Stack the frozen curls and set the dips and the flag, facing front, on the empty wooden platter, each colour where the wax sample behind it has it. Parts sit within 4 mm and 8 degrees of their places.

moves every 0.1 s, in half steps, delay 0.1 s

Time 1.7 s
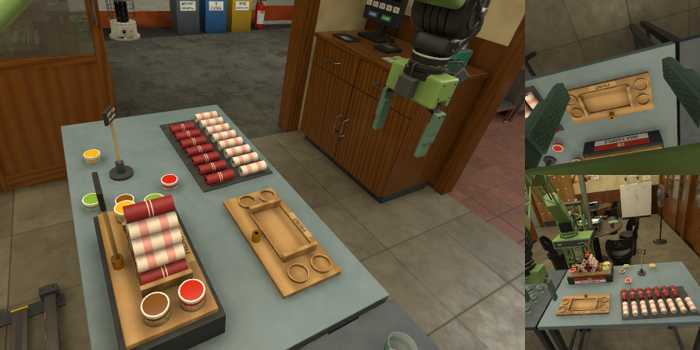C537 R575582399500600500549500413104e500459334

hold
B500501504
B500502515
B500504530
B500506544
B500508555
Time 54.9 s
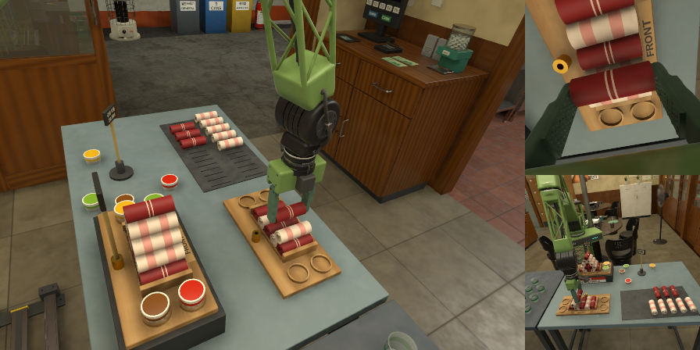C537 R525631387500600500587500549077e489463354

R500532500
R500524500500502500500
R500518500
R500512500
R500506500500500500509
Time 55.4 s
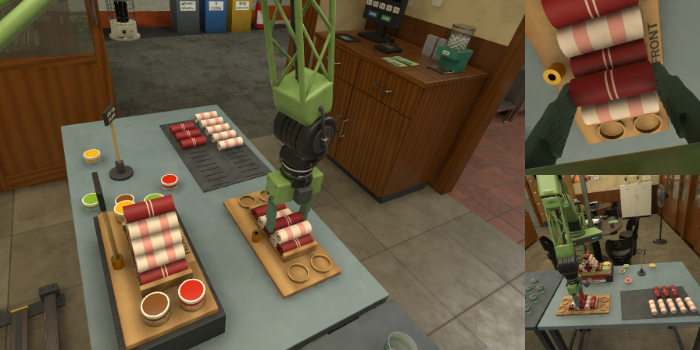C537 R525637387500600500588500548077e491467356

R500502500
hold
hold
R500498500
R500486500
R498472501
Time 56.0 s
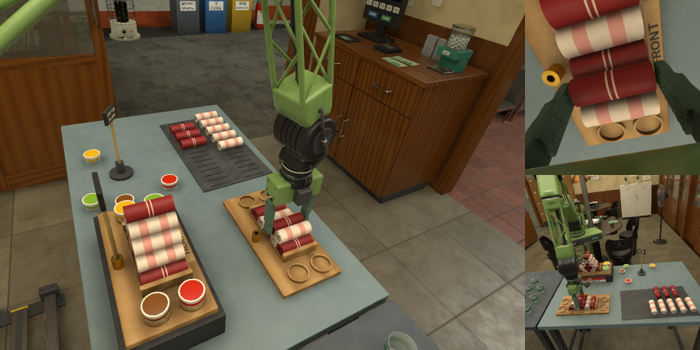C537 R525638387500600500588500548086e491467356

R493454508
R485446520500500500507
R467458542
R451476563
R441490579
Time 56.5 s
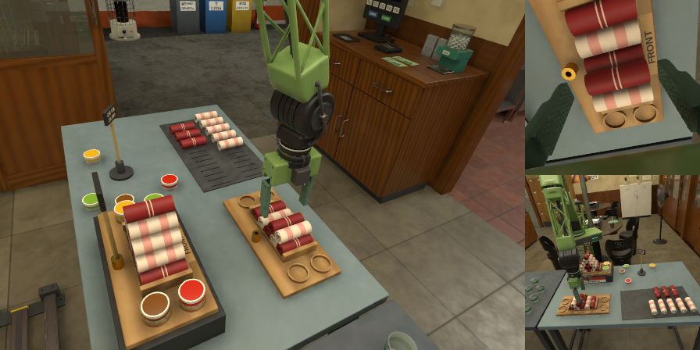C537 R519627394500600500588500548093e481460358

R436492583500498500500
R434496584
R436500586500498500500
R436502583
R436502583500498500500
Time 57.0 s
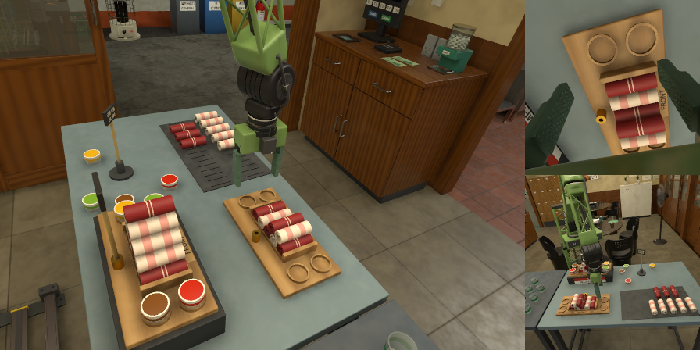C537 R502625417500600500587500549093e467462372

R436504583
R434506584501498502500
R437510584501498502500
R437510584
R436512583500498500500
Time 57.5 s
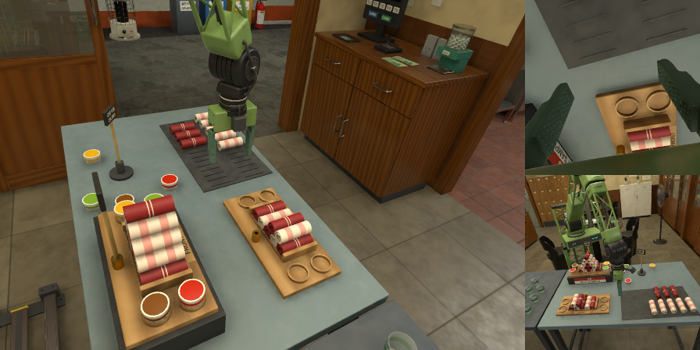C537 R486626437500600500586500551093e456466383

R435514581
R436516583
R436518583
R437520582502498499500
R439520580
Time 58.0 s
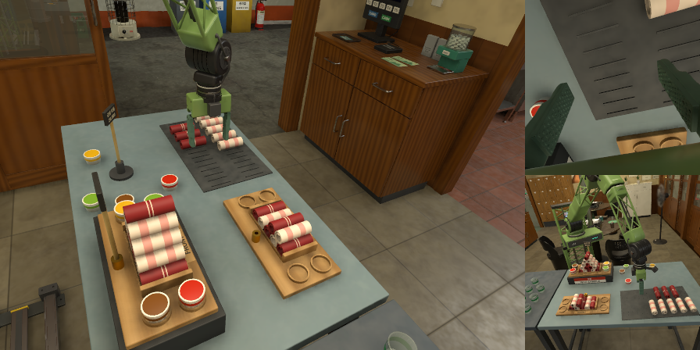C537 R468631460500600499586500551093e442475396

R447522571
R457524558501500502500
R471522537
R482516522
R492510509
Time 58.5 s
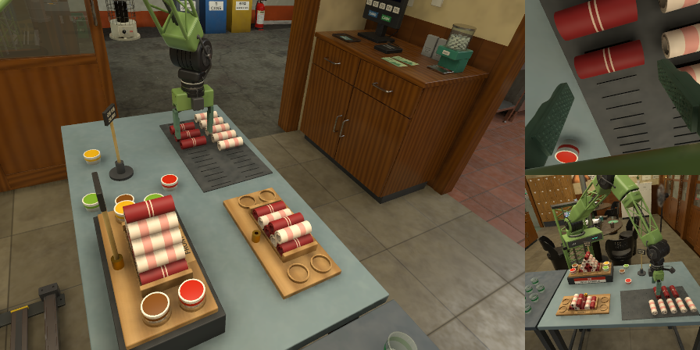C537 R455637478500600500585500552093e433485406

hold
hold
hold
R500516500
R500534500
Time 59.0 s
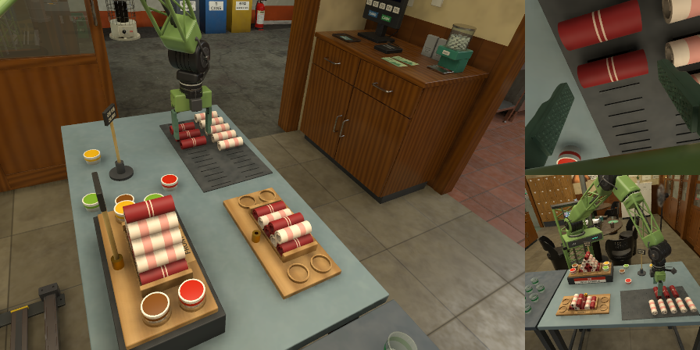C537 R454638479500600500585500552093e433486407

R501540502
R500534500
R500524500
R500514500
hold
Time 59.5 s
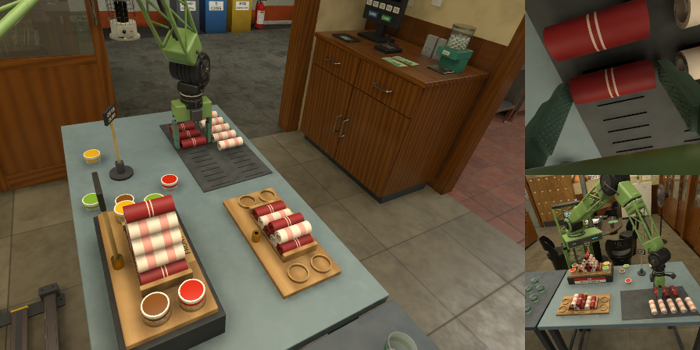C537 R454647479500600500585500552093e433493410

hold
R500500500500500500482
hold
hold
hold
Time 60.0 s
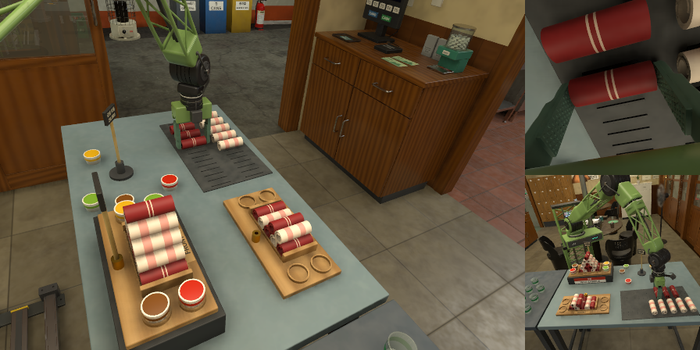C537 R454647479500600500585500552080e434493410

hold
hold
R500498500
R505488496
R511478488
R524466470
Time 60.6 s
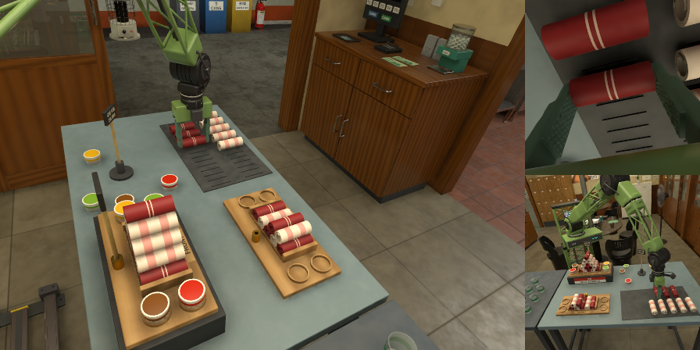C537 R455645478500600500585500552077e434492410

R538462449
R551464433
R559468424
R561472422
R562474421500502500500
